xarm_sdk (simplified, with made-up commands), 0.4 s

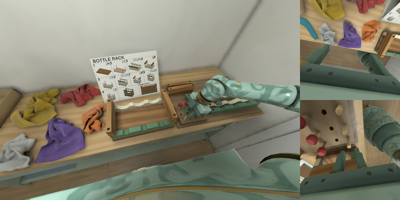R 350 -272 107, -1 29 -96, -100 -1 0, 27. L 450 457 420, 0 0 -100, 0 -100 0, 110. Base. Camera 123 -15 595, 59 -12 -80, -20 -98 0
right.set_servo_cartesian([349.6, -272.1, 107.3, 179.8, 17.1, -89.6])
right.set_gripper_position(207)
left.set_servo_cartesian([449.9, 457.3, 419.5, -180.0, -0.1, 0.0])
left.set_gripper_position(850)
base.move(0.0, 0.0, 0.0)

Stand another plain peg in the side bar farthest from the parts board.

right.set_servo_cartesian([349.9, -272.2, 102.2, 179.9, 16.9, -89.5])
